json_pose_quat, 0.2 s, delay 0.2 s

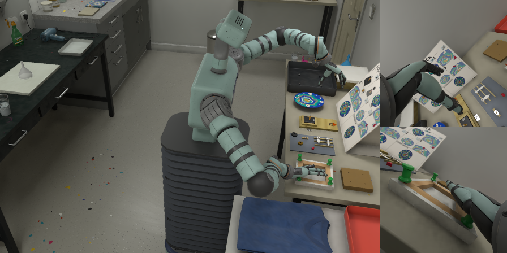R 444 -111 841, 38 36 -85, 91 2 42, 25, tips 46 87 63, 22 120 81, 3 128 86. L 512 176 1165, 0 0 -100, -100 0 0, 81, tips 13 10 103, 18 -89 104, 3 -90 105. Base. Camera 193 -1427 2005, -16 80 -58, 98 20 0
{"right": {"position": [0.444, -0.111, 0.841], "rotation": [0.020, 0.645, 0.713, 0.273], "gripper": 0.025, "thumb": [0.046, 0.087, 0.063], "index": [0.022, 0.120, 0.081], "middle": [0.003, 0.128, 0.086]}, "left": {"position": [0.512, 0.176, 1.165], "rotation": [0.001, 0.707, -0.707, -0.001], "gripper": 0.081, "thumb": [0.013, 0.010, 0.103], "index": [0.018, -0.089, 0.104], "middle": [0.003, -0.090, 0.105]}, "base": [0.000, 0.000, 0.000]}

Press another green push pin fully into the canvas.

{"right": {"position": [0.445, -0.093, 0.873], "rotation": [0.023, 0.644, 0.708, 0.289], "index": [0.023, 0.120, 0.082]}, "left": {"position": [0.512, 0.175, 1.166]}}
